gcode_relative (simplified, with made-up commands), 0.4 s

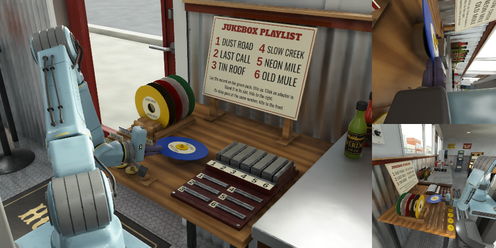R 461 195 55, 91 -37 -20, 19 -7 98, 1. Base. Camera -249 -561 647, 67 60 -44, 65 -76 -3

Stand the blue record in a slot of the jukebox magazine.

G91 G1 X-4.4 Y3.6 Z45.1 A5.8 B4.6 C-5.0 S0.0
